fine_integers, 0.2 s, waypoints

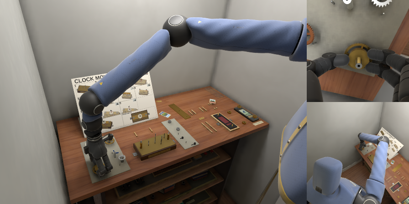R 808 182 877, 0 0 -100, -95 31 0, 32, tips 0 -28 158, 15 27 160, -15 26 160. Base. Camera 293 613 1630, 42 -74 -53, -86 -52 4
80792,18210,87745,-18481,25370,-15,3209,0,-2798,15828,1517,2715,15986,-1517,2607,16006,0,0,0

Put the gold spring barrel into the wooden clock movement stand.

80701,18136,89424,-18483,25376,-8,1721,0,-1823,15407,1517,1827,15656,-1517,1722,15663,-18,-12,4
